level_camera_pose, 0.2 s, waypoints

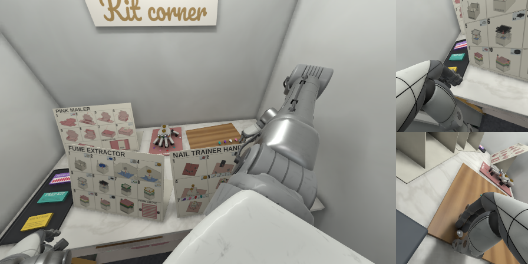R 319 635 597, 1 100 0, -99 1 -14, 23, tips 15 31 134, 26 70 136, 7 70 136, -11 44 71. L -414 527 59, 0 100 0, 80 0 -61, 104, tips 9 10 133, 25 -112 135, 6 -113 135, -11 -113 131. Base. Head -53 41. Camera 660, 0 66 75, 100 0 0
R580659399501600500401501486023t500500500i500500500m500500500r500500500 L396632265500600500580500439104t500500500i500500500m500500500r500500500 B500500500 E500500

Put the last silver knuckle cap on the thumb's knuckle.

R580659399499600500401499487011t501505501i500492500m500491500r500500499 L397632265500600500580500439104 E501500
